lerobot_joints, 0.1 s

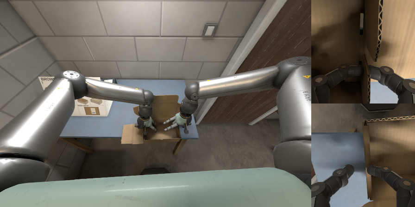R joints 96 38 -120 120 -65 -9 78, 415 -178 84, 1 0 -100, -1 100 0, 20, tips 0 -24 145, 23 100 132, 0 14 140, -23 101 131. L joints 85 11 -116 96 -71 -8 84, 442 61 26, -1 12 -99, 3 99 12, 1, tips 0 13 130, 23 -83 142, 0 -6 131, -23 -84 142. Torso joints 787. Base. Head -3 52. Camera 124 -3 707, 62 -3 -79, -5 -100 0
{"right_j1.pos": 95.8, "right_j2.pos": 37.8, "right_j3.pos": -119.5, "right_j4.pos": 119.5, "right_j5.pos": -64.8, "right_j6.pos": -8.9, "right_j7.pos": 78.1, "right_grip.pos": 16, "right_thumb_x.pos": 0.0, "right_thumb_y.pos": -24.2, "right_thumb_z.pos": 144.8, "right_index_x.pos": 23.0, "right_index_y.pos": 99.9, "right_index_z.pos": 131.6, "right_middle_x.pos": 0.0, "right_middle_y.pos": 13.9, "right_middle_z.pos": 140.1, "right_ring_x.pos": -23.0, "right_ring_y.pos": 100.9, "right_ring_z.pos": 130.8, "left_j1.pos": 85.1, "left_j2.pos": 10.7, "left_j3.pos": -115.6, "left_j4.pos": 95.7, "left_j5.pos": -71.2, "left_j6.pos": -7.6, "left_j7.pos": 83.8, "left_grip.pos": 1, "left_thumb_x.pos": 0.0, "left_thumb_y.pos": 12.5, "left_thumb_z.pos": 130.0, "left_index_x.pos": 23.0, "left_index_y.pos": -83.4, "left_index_z.pos": 142.1, "left_middle_x.pos": 0.0, "left_middle_y.pos": -6.1, "left_middle_z.pos": 131.4, "left_ring_x.pos": -23.0, "left_ring_y.pos": -84.1, "left_ring_z.pos": 141.6, "t1.pos": 787.0, "forward.pos": 0.0, "left.pos": 0.0, "turn_left.pos": 0.0, "pan.pos": -3.1, "tilt.pos": 51.9}

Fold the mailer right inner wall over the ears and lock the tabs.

{"right_j1.pos": 94.0, "right_j2.pos": 36.7, "right_j3.pos": -120.6, "right_j4.pos": 117.6, "right_j5.pos": -64.1, "right_j6.pos": -10.2, "right_j7.pos": 77.6, "right_grip.pos": 46, "right_thumb_x.pos": 0.0, "right_thumb_y.pos": -24.4, "right_thumb_z.pos": 144.8, "right_index_x.pos": 23.0, "right_index_y.pos": 103.7, "right_index_z.pos": 127.8, "right_middle_x.pos": 0.0, "right_middle_y.pos": 51.7, "right_middle_z.pos": 150.1, "right_ring_x.pos": -23.0, "right_ring_y.pos": 102.8, "right_ring_z.pos": 128.9, "left_j1.pos": 85.2, "left_j2.pos": 9.9, "left_j3.pos": -115.7, "left_j4.pos": 94.9, "left_j5.pos": -71.9, "left_j6.pos": -7.2, "left_j7.pos": 84.0, "left_grip.pos": 2, "left_thumb_x.pos": 0.0, "left_thumb_y.pos": 14.2, "left_thumb_z.pos": 128.4, "left_index_x.pos": 23.0, "left_index_y.pos": -83.6, "left_index_z.pos": 142.0, "left_middle_x.pos": 0.0, "left_middle_y.pos": -8.1, "left_middle_z.pos": 130.4, "left_ring_x.pos": -23.0, "left_ring_y.pos": -83.5, "left_ring_z.pos": 141.9, "t1.pos": 785.7, "forward.pos": 0.1, "left.pos": 0.1, "turn_left.pos": 0.0, "pan.pos": -3.2, "tilt.pos": 51.8}
